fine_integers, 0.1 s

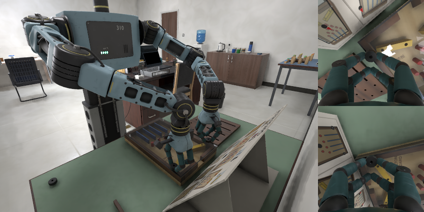R 513 -11 845, 0 -1 -100, -97 23 0, 20, tips 19 -17 130, 19 19 131, -19 5 126, -19 -6 126. L 492 200 842, 0 0 -100, -60 -80 0, 19, tips 18 17 130, 19 -18 130, -19 -6 126, -19 5 126. Base. Camera 783 -338 1256, -68 61 -41, 67 74 -2
51349,-1107,84465,19542,-24583,90,1964,1858,-1677,12993,1857,1907,13052,-1857,525,12638,-1857,-594,12620,49235,19993,84185,29755,-9959,-39,1924,1844,1739,12975,1857,-1806,13030,-1857,-601,12637,-1857,466,12589,0,0,0

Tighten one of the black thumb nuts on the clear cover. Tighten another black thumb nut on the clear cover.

52332,-1749,84493,10492,-29657,127,499,1858,-531,12599,1857,-149,12252,-1857,-222,12343,-1857,157,12321,50150,20702,84302,24978,-18997,-58,481,1844,233,12474,1857,593,11981,-1857,447,12139,-1857,-532,12094,-1,-6,-4
